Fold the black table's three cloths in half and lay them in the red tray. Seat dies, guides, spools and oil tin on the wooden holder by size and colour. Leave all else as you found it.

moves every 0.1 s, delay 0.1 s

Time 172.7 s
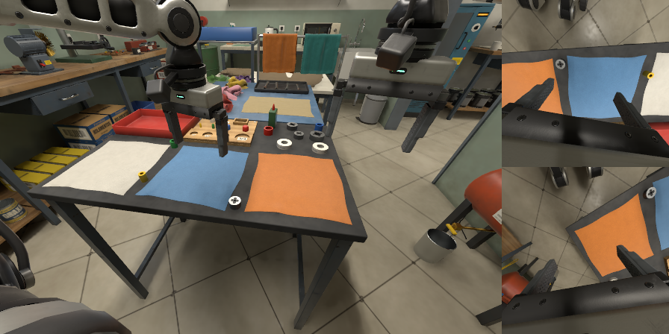C538 R550542325500600500410500543110e587500264 L472555341500600500410500543110e411491303 E526538

hold
E500510
E500536
E500568
E500594
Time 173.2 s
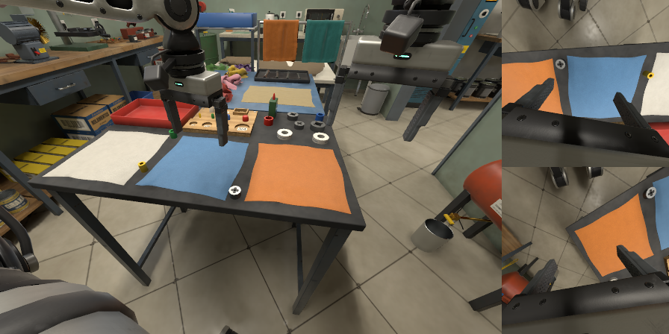C542 R550541326500600500410500543110e587498265 L472554341500600500410500543110e411490304 E526542

E500602
E500588
E500557
hold
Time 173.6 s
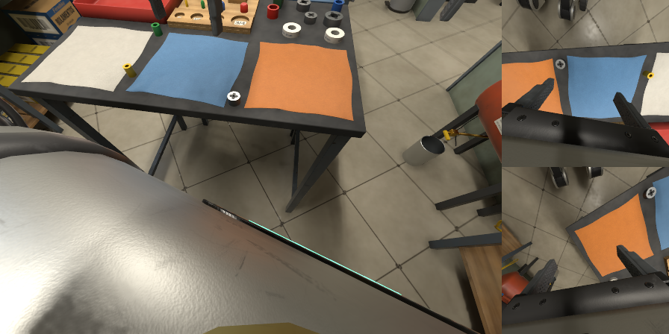C565 R550534331500600500410500543110e587491271 L472547347500600500410500543110e411483310 E526565

hold
hold
hold
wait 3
R500495500e500495500 L500495500e500495500
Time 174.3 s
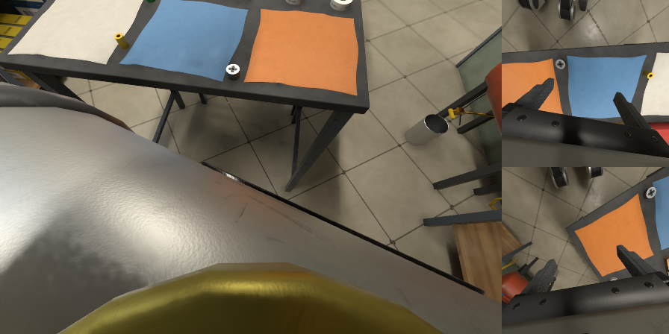C569 R550533332500600500410500543110e587491272 L472546348500600500410500543110e411482311 E526569

R500487500e500487500 L500487500e500487500
R500479500e500480500 L500479500e500480500
R500475500e499477500 L500475500e500477499
R500474500e499477500 L500474500e500477499
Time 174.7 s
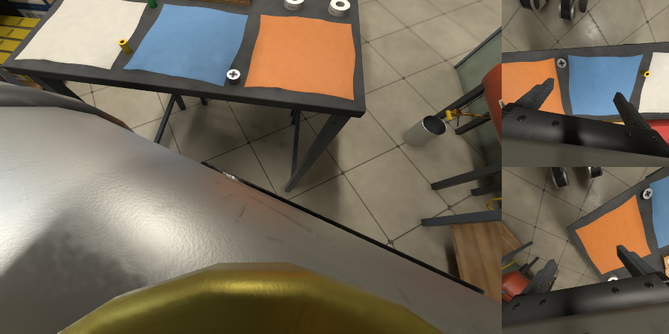C569 R550532332500600500410500543110e587490272 L472546348500600500410500543110e411482311 E526569

R500476500e499478500 L500476500e500478500
R500480500e500479500 L500480500e500479500
R500486500e502481500 L500486500e500481501
R500493500 Le500489501
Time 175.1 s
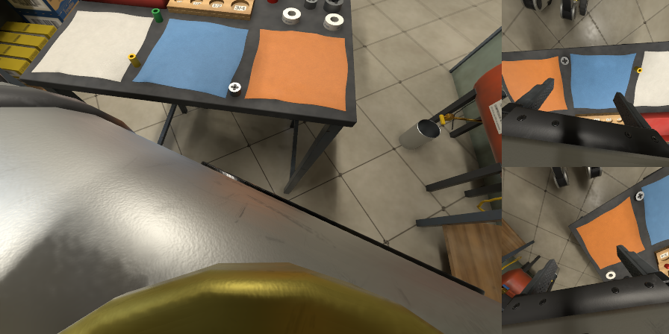C569 R550531332500600500410500543110e587490272 L472545348500600500410500543110e411482310 E526569

hold
hold
hold
hold
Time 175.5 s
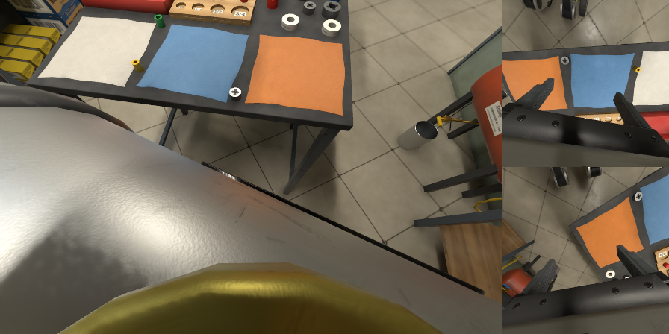C569 R550533332500600500410500543110e587490272 L472546348500600500410500543110e411482311 E526569

R500501498500502500500 L500499500
R501501497500505500494
R502502494500509500500
R503503491500513500489
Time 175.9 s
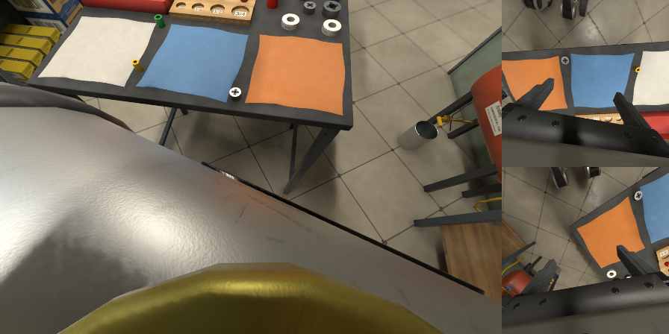C569 R550533332500600500411500546110e588490271 L472546348500600500410500543110e411482311 E526569

R503503489500515500500
R503503489500516500496
R503503489500517500500
R503503488500517500495
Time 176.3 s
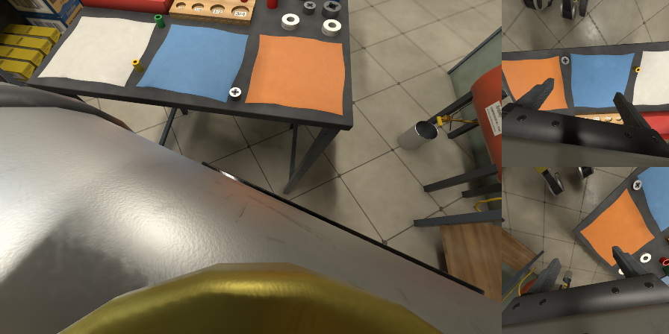C569 R551535327500600500423500564095e592490268 L472546348500600500410500543110e411482311 E526569

R503504488500517500500
R503504488500516500495
R503503489500516500500
R503503489500517500495
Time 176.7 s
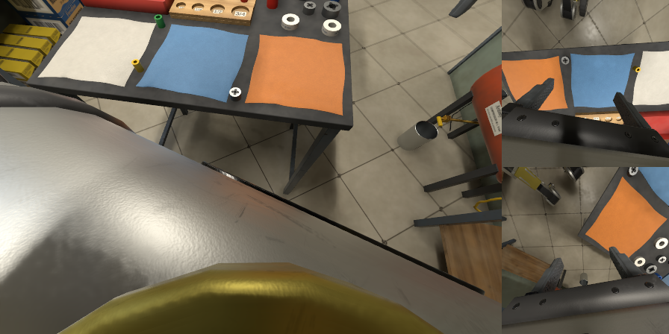C569 R553536322500600500442500582085e595489264 L472546348500600500410500543110e411482311 E526569

R503503488500517500500e506494490
R503504488499516500495e506494490
R503504489500516501500e506496491
R503504489500517500495
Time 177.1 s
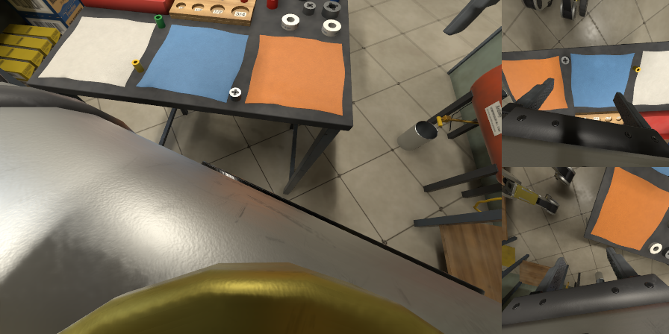C569 R554538317500600500464500593075e598487260 L472546348500600500410500543110e411482311 E526569

R503503488500517500500
R502503488500516500495
R503503488500517500500
R503504489500517500496
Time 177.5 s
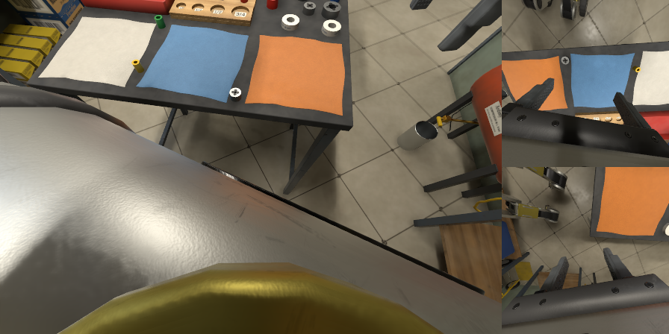C569 R555540312500600500489500599065e601486256 L472546348500600500410500543110e411482311 E526569

R503504489500516500500
R503503488499516500495
R503503488499517500500
R503504489500517500496e503495489
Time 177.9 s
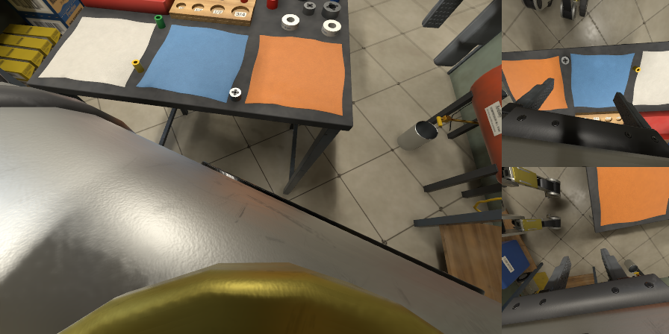C569 R557541307500600500514500599056e603485252 L472546348500600500410500543110e411482311 E526569

R503503490500515500500
R502503490500514500500
R501502493500511500500
R501501495500507500500
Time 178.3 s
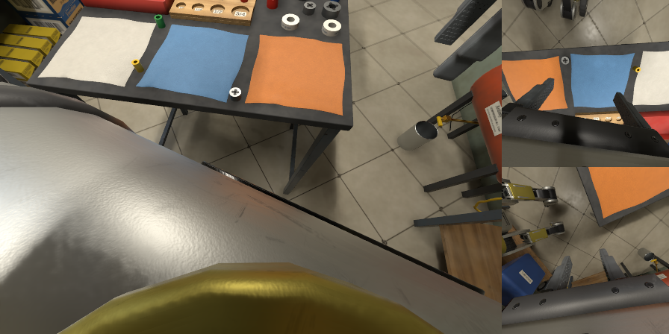C569 R558542302500600500537500593052e605483248 L472546348500600500410500543110e411482311 E526569

R501501498
R501501499500500500497
R500500500500500500497
hold
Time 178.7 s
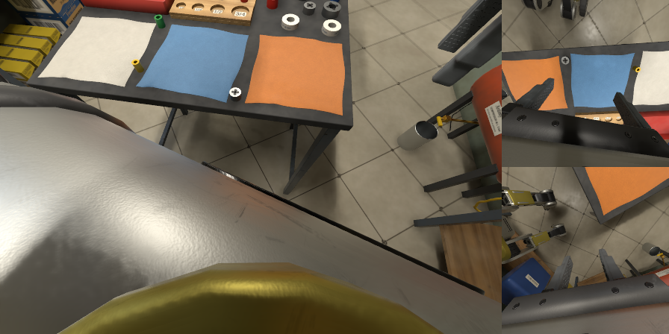C569 R558543301500600500543500590049e605483247 L472546348500600500410500543110e411482311 E526569

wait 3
L499499500
L497499501500498499500
L495498502501497498500
L493497503501496497500e491502494
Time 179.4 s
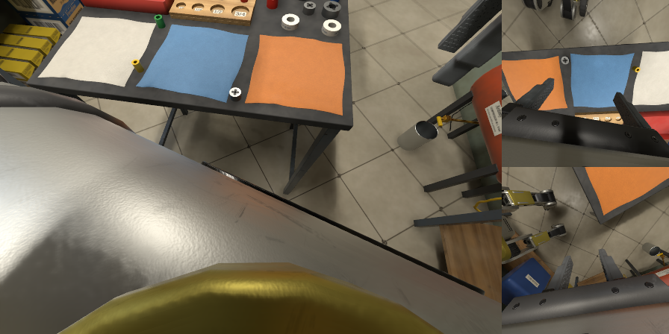C569 R558543301500600500543500590049e605483247 L471546348500600500409500542110e410482310 E526569

L491496503501495497500e490501492
L489495503501495496500e488503491
L488495503501494495500e485505489
L487496504501493494500e484507488
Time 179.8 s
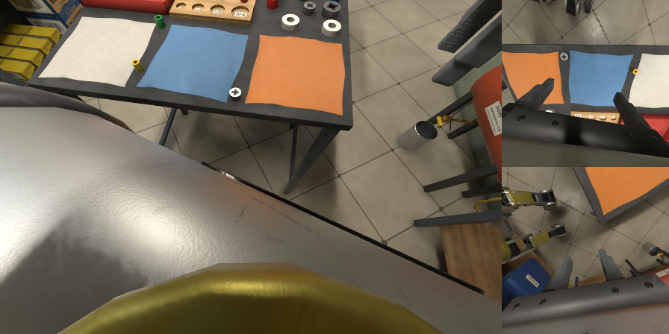C569 R558543301500600500543500590049e605483247 L468544350506600502407504536110e406484307 E526569

L487496503501492493500e483509488
L487496503501492492500e482511487
L488497502501492492500e482512487
L489498502501492491500e482516488
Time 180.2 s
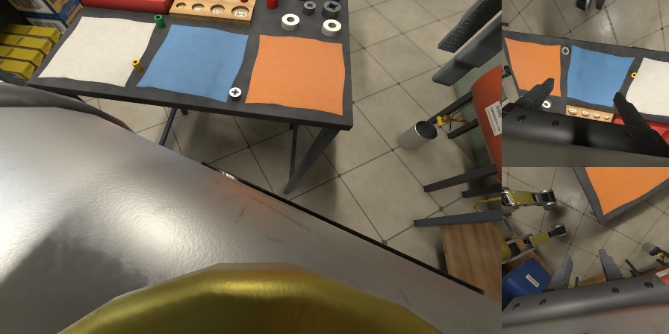C569 R558543301500600500543500590049e605483247 L462542351516599505404514525110e398487302 E526569

L491499501500492490500e482519489
L494501500499493488500e483522490
L497501500499494487500e484524491
L501502500499495487500
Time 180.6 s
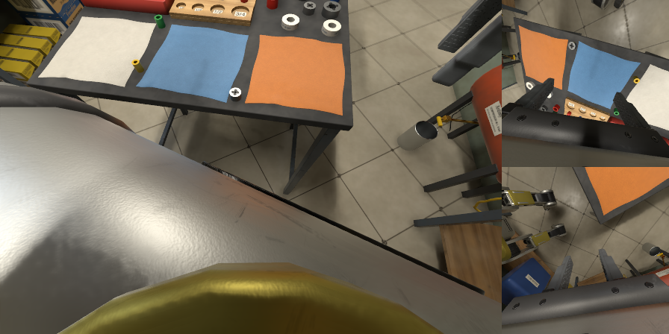C569 R558543301500600500543500590049e605483247 L458542352531595507405529514110e390496297 E526569

L506502499499496487500e489528497
L511502499498497486500e492528499
L516502498498499486500e495530503
L520502496498503487500e497533507
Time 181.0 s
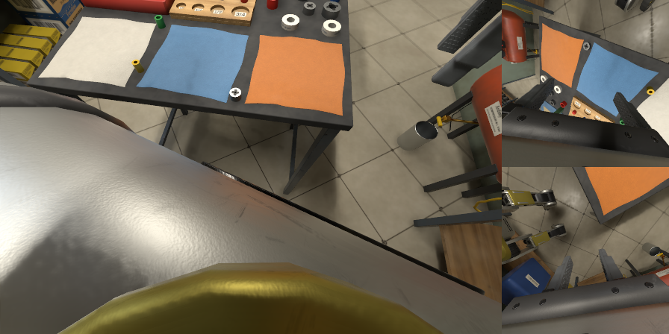C569 R558543301500600500543500590049e605483247 L460543351549587508413549507110e385508295 E526569

L523502495499507488500e501532512
L527503493500511490500e506531514
L530503491502514491500e510529520
L533502489504518493500e514525523
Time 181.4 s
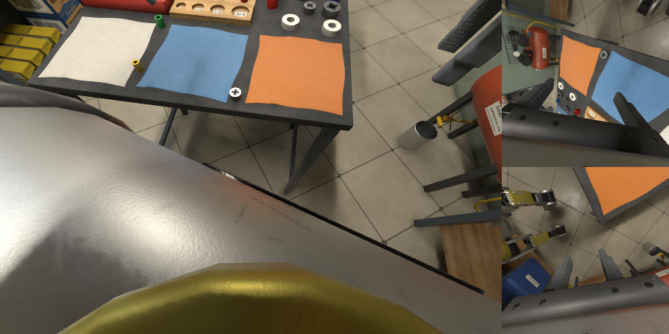C569 R558543301500600500543500590049e605483247 L470544349564576501424564514110e386522300 E526569

L535501487505520494500e518521525
L537498485506520495500e523515528
L538496483507521497500e524509528
L538494481508522498500e526503528
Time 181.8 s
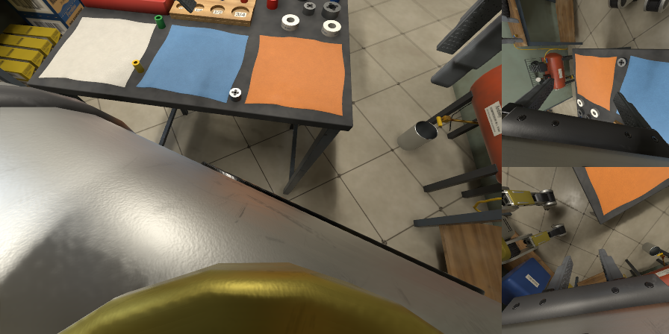C569 R558543301500600500543500590049e605483247 L486544344570571487438568539110e393532311 E526569

L536494480509522499500e528498527
L533494479510522500500e528493525
L531494478511521502500e528488523
L528495478512520503500e529485521
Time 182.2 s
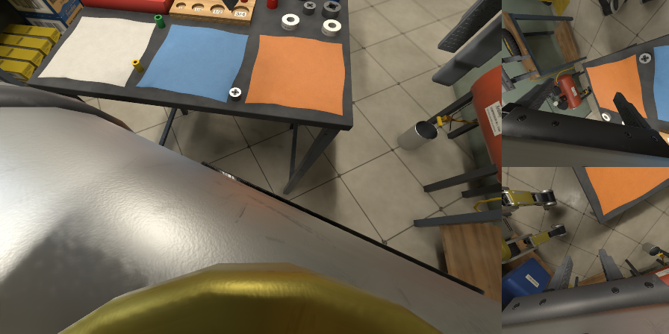C569 R558543301500600500543500590049e605483247 L501542335564572474457562566110e406531323 E526569

L524496479512520504500e528481518
Re500498501 L520498480512519505500e528478515
L517499483513518506500e527475512
L512501486514518507500e526474509
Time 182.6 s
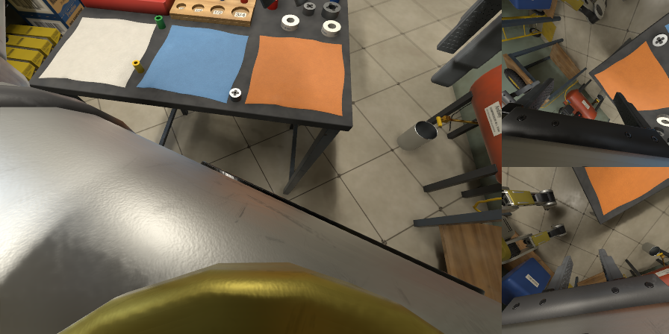C569 R558543301500600500543500590049e605483247 L512541326550581471476546586110e419523331 E526569

L508502489515520508500e525475507
L504505492516522509500e524474504
L500506496516522510500e524475502
L497505500515522511500e521476500
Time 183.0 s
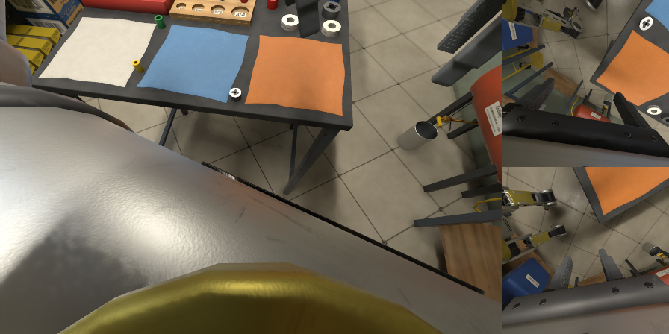C569 R558543301500600500543500590049e605483247 L516541321532592478501523597110e430511334 E526569

L496503503513520511500e519478499
L495502504511518510500e516481498
L495501503510515509500e513485498
L496501503508512507500e510487497
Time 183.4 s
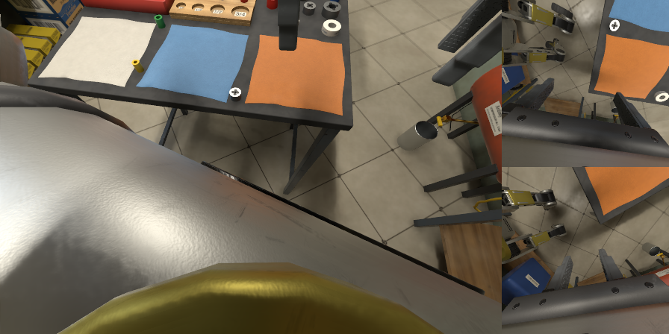C569 R558543301500600500543500590049e605483247 L515543321511599491529506596110e438502334 E526569

L497500503506509506500e508489497
L497500503504506505500
L498500502502503503500
hold
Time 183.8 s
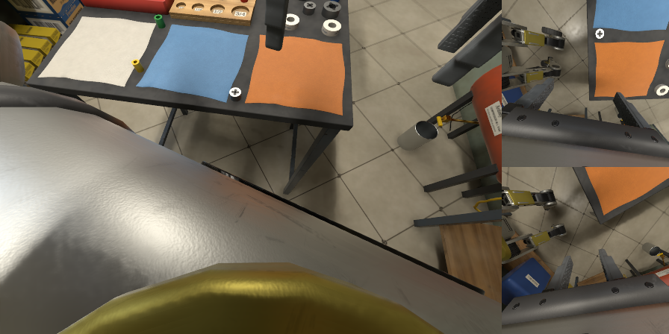C569 R558543301500600500543500590049e605483247 L513543323501600500542500591110e442497333 E526569

hold
E501499
E514490
E541470
E575445
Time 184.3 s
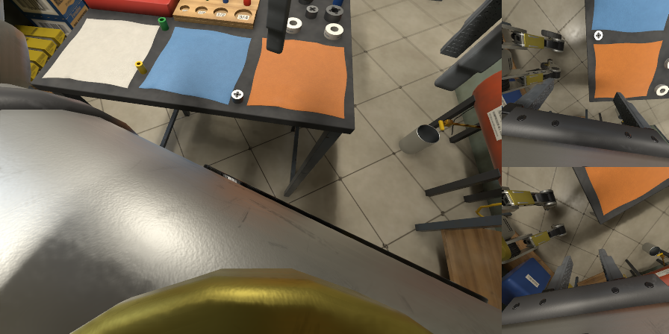C568 R560543299500600500546500589049e605483243 L515543322500600500545500589110e445498334 E527568

E605423
E620412
E618413
E598428
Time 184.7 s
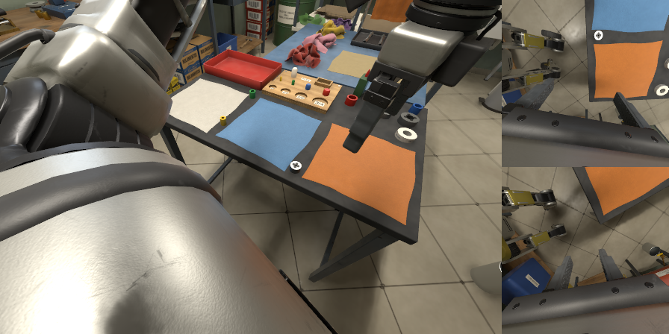C549 R580548263500600500579500561049e598488193 L550548303500600500579500562110e491503343 E552549

E565453
hold
hold
hold
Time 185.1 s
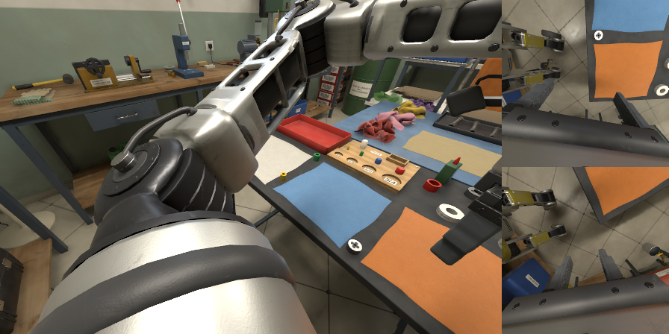C538 R586552237500600500593500537049e583492165 L567552284500600500593500537110e522506339 E568538

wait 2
L500500500500501500500
hold
B500500508
B500500523
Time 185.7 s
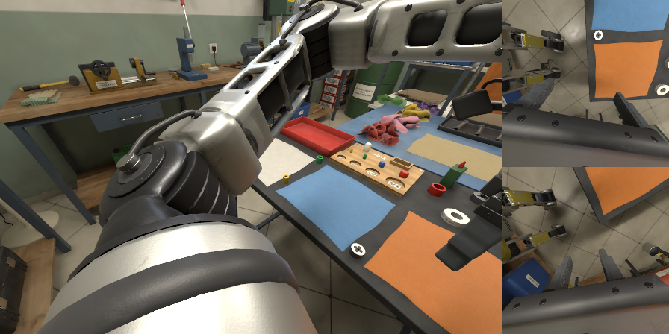C537 R586552236500600500593500536049e583492164 L568552283500600500593500536110e523507339 E569537

R500500501 B500500540
L499500501 B500500554
R500500501 L499500501500499500500 B500500561
B500500560
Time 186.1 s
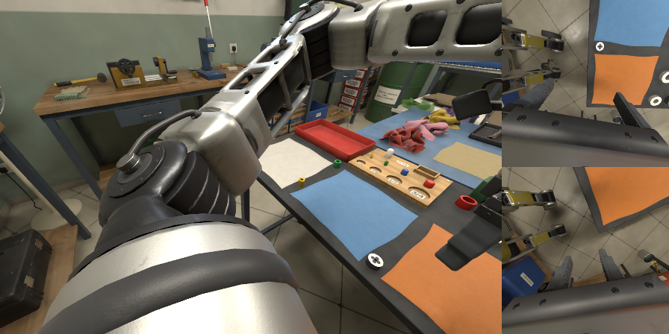C537 R586552237500600500593500536049e583492165 L568552283500600500593500536110e523507339 E569537

B500500553
B500500540
B500500522
hold
